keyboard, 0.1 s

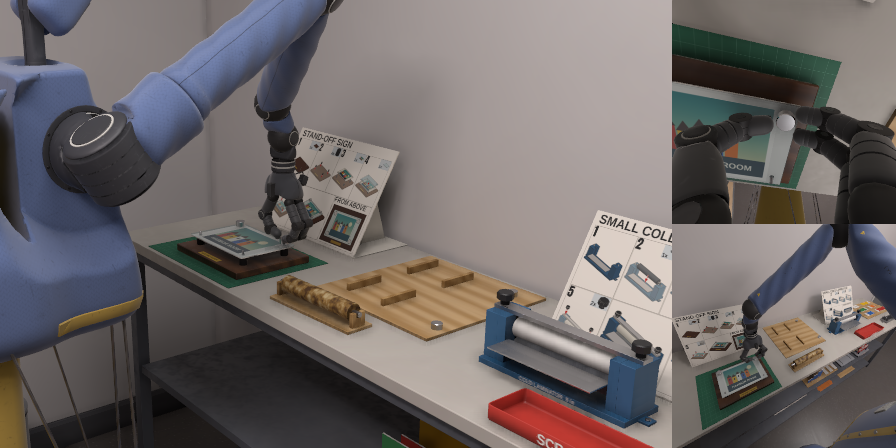R -126 704 2216, 0 100 0, 72 0 -69, 24, tips 0 -24 159, 15 22 160, -15 22 160. Camera 766, 0 29 96, 100 -1 0

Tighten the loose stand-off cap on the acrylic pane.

> q11
